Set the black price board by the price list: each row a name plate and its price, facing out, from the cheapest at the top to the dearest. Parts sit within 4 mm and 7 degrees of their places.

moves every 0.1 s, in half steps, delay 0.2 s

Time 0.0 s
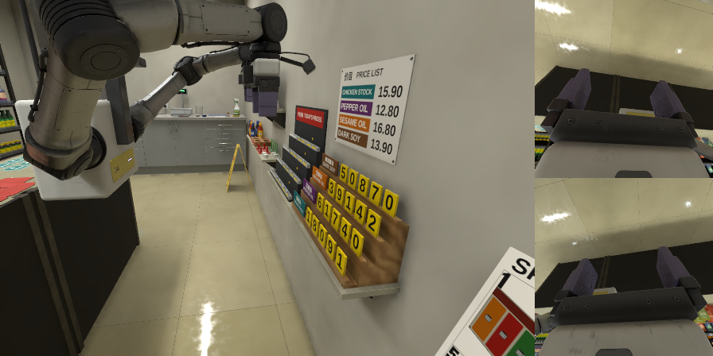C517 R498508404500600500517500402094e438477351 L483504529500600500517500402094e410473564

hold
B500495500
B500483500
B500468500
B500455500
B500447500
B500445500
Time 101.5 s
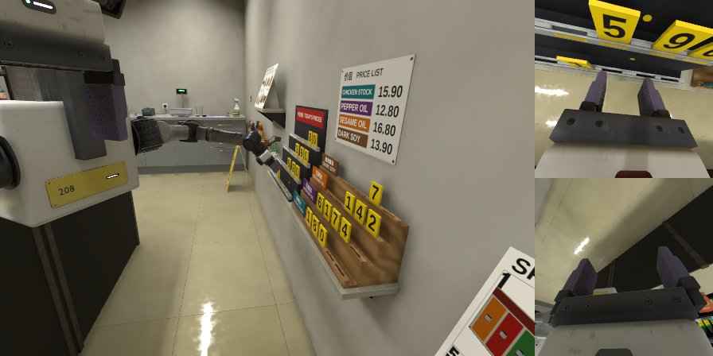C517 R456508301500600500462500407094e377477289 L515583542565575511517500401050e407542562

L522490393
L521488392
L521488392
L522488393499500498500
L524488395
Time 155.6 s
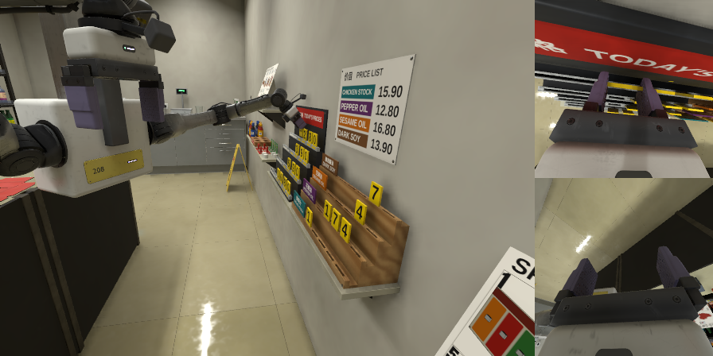C517 R449508344500600500462500407094e369477332 L545535575566574511517500401045e439524590

L500522500
L500520500
L500516500
L501510502501500502500
hold
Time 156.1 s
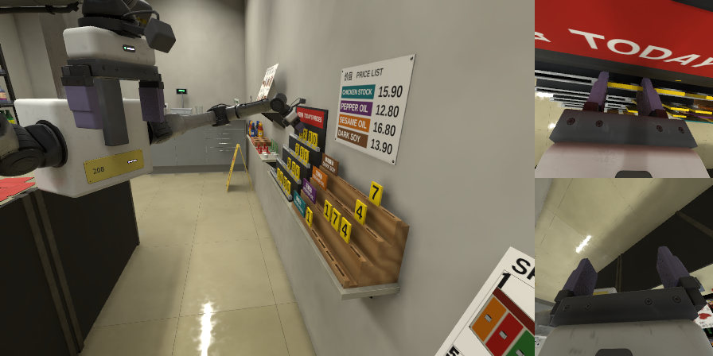C517 R449508344500600500462500407094e369477332 L545541575566574511517500401045e438526591

hold
hold
L500502500500500500510
L500502500500500500505
hold
hold
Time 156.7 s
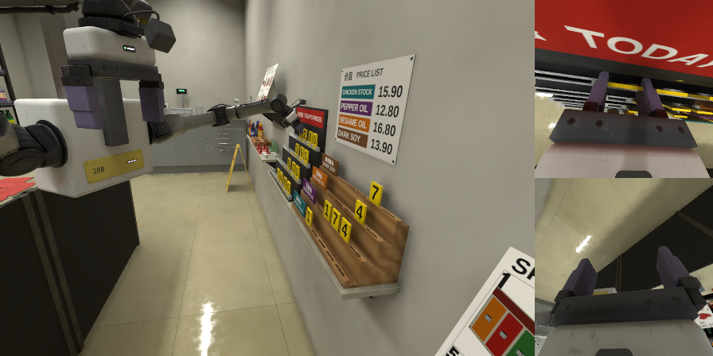C517 R449508344500600500462500407094e369477332 L545541575566574511517500401049e438526591

hold
hold
hold
hold
hold
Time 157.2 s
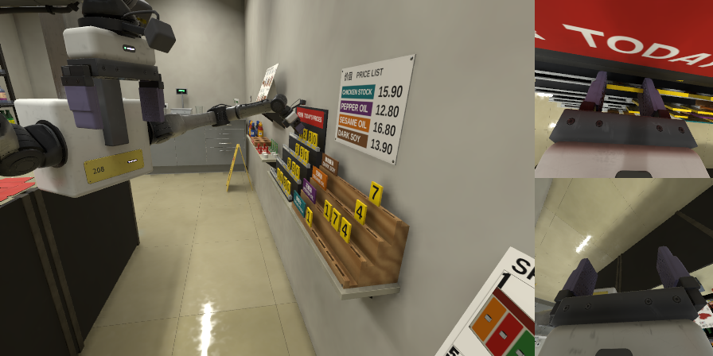C517 R449508344500600500462500407094e369477332 L545541575566574511517500401050e438526591

hold
L486482497
L470466490
L461464470
L462474446
L477496421
L491518403
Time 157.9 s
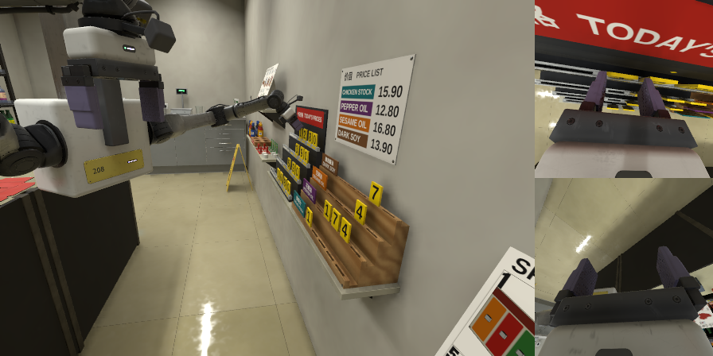C517 R449508344500600500462500407094e369477332 L539535571566574511517500401050e436526592

L498528394
L500530393e535478474
L499530396
L499528396
L499532396
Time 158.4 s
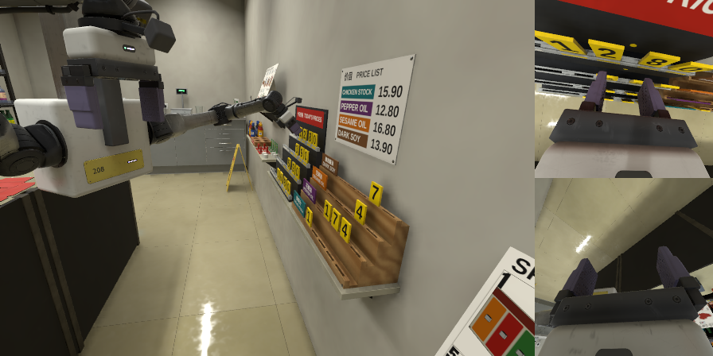C517 R449508344500600500462500407094e369477332 L537541542566574512517500401050e444522587

L499530396
L499530396e550476447
L499530396e551478442
L500528397e553484435
L502530397e551486432
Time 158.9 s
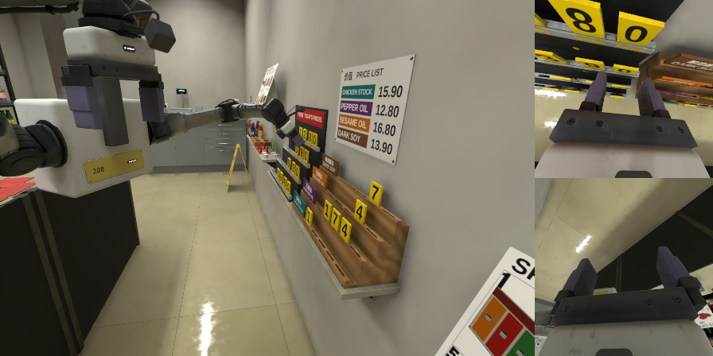C517 R449508344500600500462500408094e369477332 L537548516566574512517500401050e457517573

L504532396e551488425
L504530396e549492420
L506532397e545498417
L506532397e543502411
L508532397e538502409
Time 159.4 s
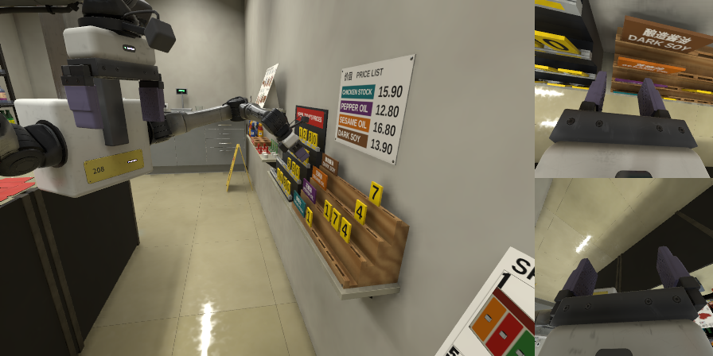C517 R449508344500600500462500407094e369477332 L538557488566574512517500401050e471514552

L510532396
L511532398
L509532398
L509532398e518520401
L511532398e512518397
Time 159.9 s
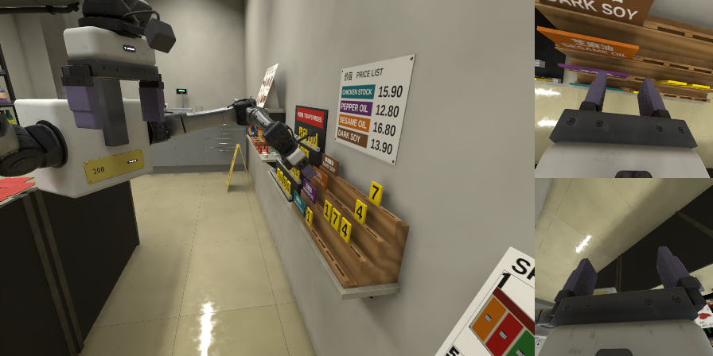C517 R449508344500600500462500407094e369477332 L540566460566575512517500401050e480517526

L511530410e507520405
L511530427e502520420
L514528452e500520442
L517524472e499522464
L511514489e500512483
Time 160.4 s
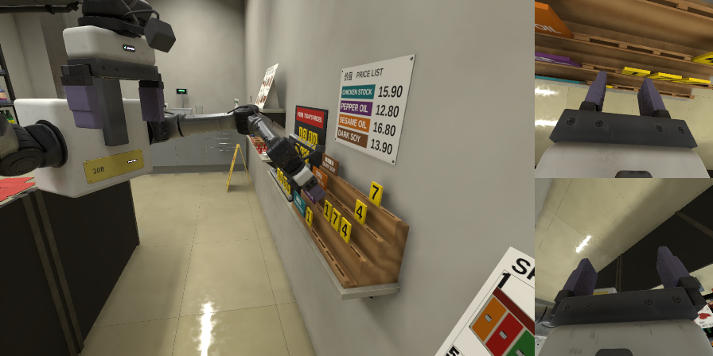C517 R449508344500600500462500408094e369477332 L543574436566575512517500401050e481523503

L503504497e500506496
hold
hold
hold
hold
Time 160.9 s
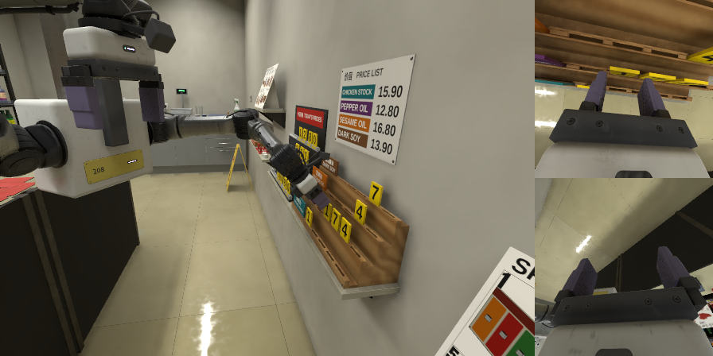C517 R449508344500600500462500407094e369477332 L545577434566574511517500401050e481525501

L514514503
L526526505
L526530505
L518522502
L511514502
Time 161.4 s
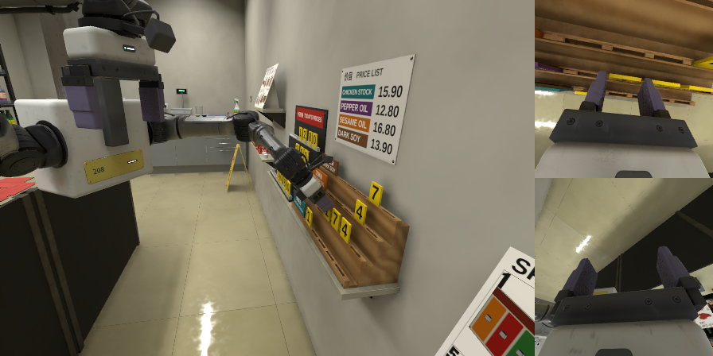C517 R449508344500600500462500407094e369477332 L549581435566575511517500401050e481528500

L507510502
L504504500
hold
hold
L500500500500500500488
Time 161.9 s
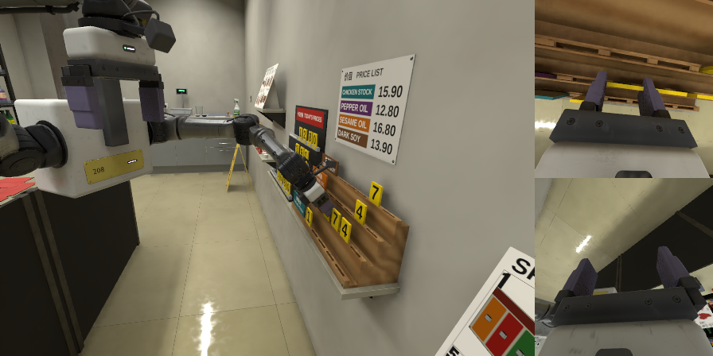C517 R449508344500600500462500407094e369477332 L551583435566574511517500401050e481530499

hold
hold
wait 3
L501498502
L501492502500500500490
L500482500
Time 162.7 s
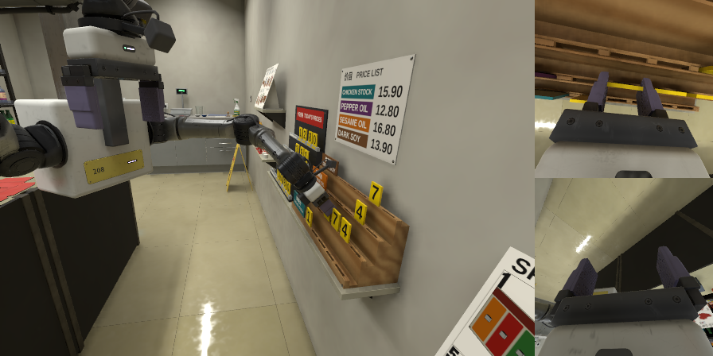C517 R449508344500600500462500407094e369477332 L551583435566574511517500401045e481530499

L499474498
L500472500e500480500
L500482500
hold
hold
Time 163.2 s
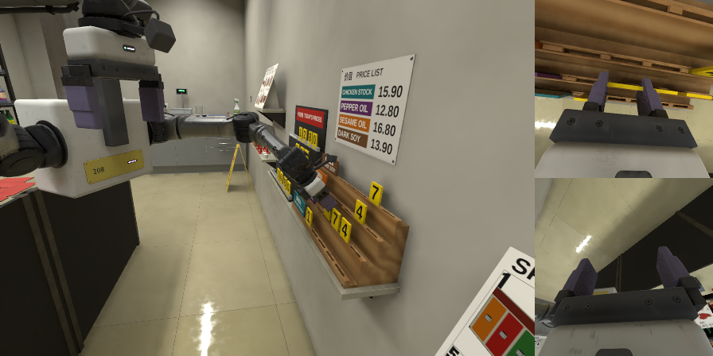C517 R449508344500600500462500407094e369477332 L551578435566574511517500401045e481526500

hold
L487488499
L471476498
L454472513
L444478534
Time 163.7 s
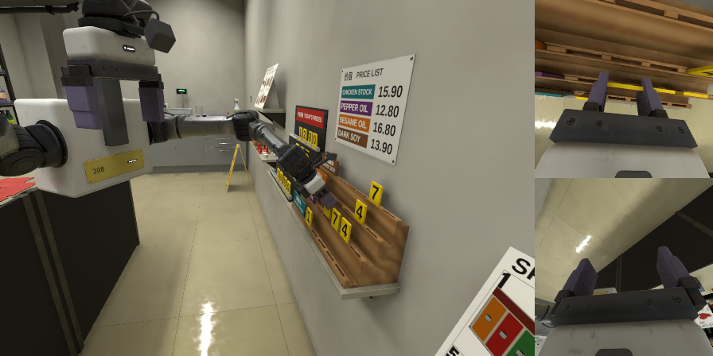C517 R449508344500600500462500407094e369477332 L549576435566574511517500401045e481524501

L456482566e499470577
L473482592
L484482604
L487484607
L486484606e479490602
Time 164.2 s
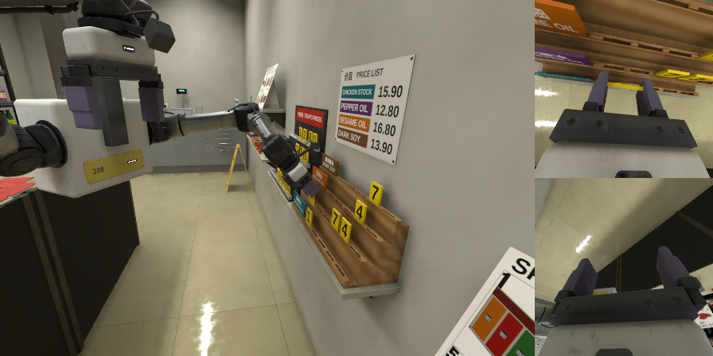C517 R449508344500600500462500407094e369477332 L538570450566574511517500401045e480518523

L486482604500498500500e473488598
L488484603e468492596
L488484605e461498596
L488482605e456500593
L488482605
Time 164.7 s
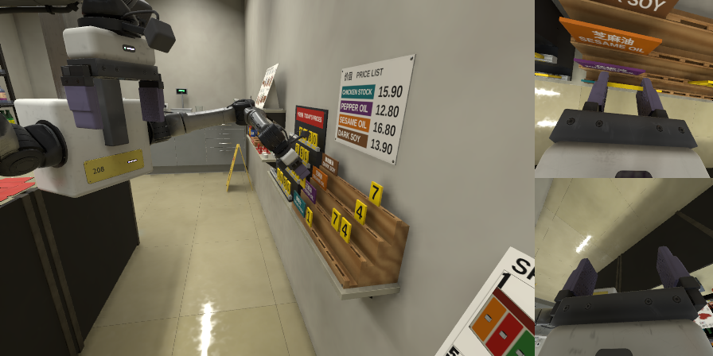C517 R449508344500600500462500407094e369477332 L535565478566574511517500401045e473516550

L489482602
L491484602
L492482603
L492482603
L492482603e436514567
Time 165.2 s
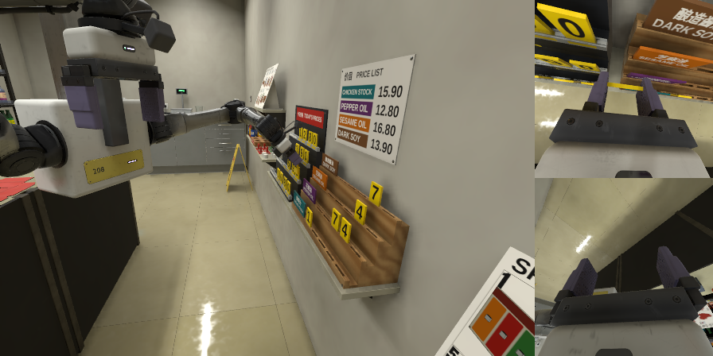C517 R449508344500600500462500407094e369477332 L532560506566574511517500401045e458520573

L492484603
L490484604
L490484604
L492482603
L494482603
